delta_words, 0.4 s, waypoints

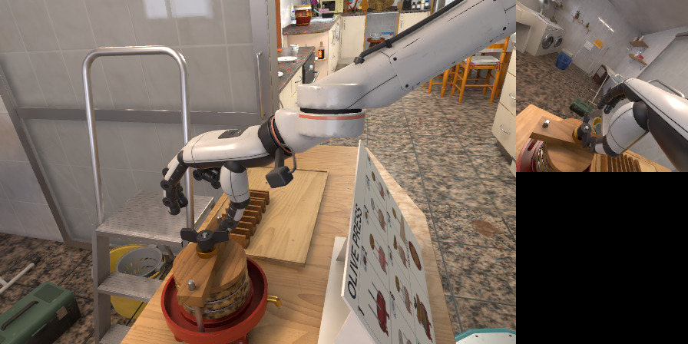R -123 336 488, -32 94 13, -87 -35 36, 70, tips 20 20 177, 34 112 178, 9 112 178, -14 57 94, -30 55 85. Base. Camera 555, -3 47 88, 100 7 0

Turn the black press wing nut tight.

R right 0 tipaway 0 open 2t502498500m500500500r500500499l500500500 B500500500
